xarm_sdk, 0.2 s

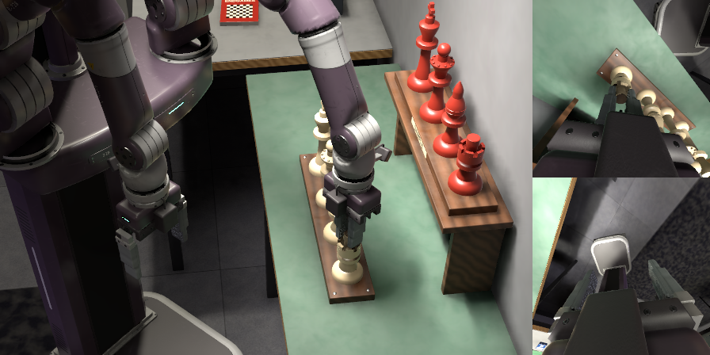R 315 -152 202, 0 0 -100, 0 -100 0, 94. L 496 137 124, 0 0 -100, -98 21 0, 21. Base. Camera 1049 -726 1163, -49 57 -66, 77 64 -2
right.set_servo_cartesian([315.0, -151.6, 201.8, 180.0, 0.1, 0.0])
right.set_gripper_position(850)
left.set_servo_cartesian([495.8, 136.5, 123.7, -179.9, -0.1, -102.3])
left.set_gripper_position(186)
base.move(0.0, 0.0, 0.0)

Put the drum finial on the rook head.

right.set_servo_cartesian([315.3, -151.8, 201.8, 180.0, 0.1, 0.0])
left.set_servo_cartesian([494.7, 135.6, 121.7, -179.7, 0.5, -130.8])
left.set_gripper_position(98)
base.move(0.1, -0.1, 0.0)
